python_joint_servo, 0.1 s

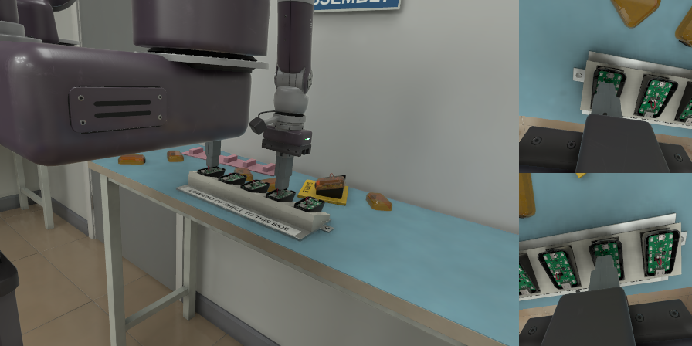R joints -18 37 42 83 0 18 18, 416 -72 66, -1 0 -100, 0 -100 0, 0. L joints -7 39 36 93 0 12 7, 417 144 65, 1 0 -100, 0 -100 0, 0. Torso joints 789. Base. Camera -181 -448 302, 77 57 -30, 61 -79 8
right.servo_j([-0.317, 0.638, 0.735, 1.452, 0.000, 0.322, 0.312])
right.gripper.move(0.000)
left.servo_j([-0.124, 0.673, 0.626, 1.619, 0.004, 0.212, 0.116])
left.gripper.move(0.000)
torso.move(0.789)
base.move(0.000, 0.000, 0.000)

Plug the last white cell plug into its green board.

right.servo_j([-0.318, 0.655, 0.737, 1.441, 0.000, 0.313, 0.313])
left.servo_j([-0.124, 0.690, 0.629, 1.608, 0.005, 0.203, 0.115])
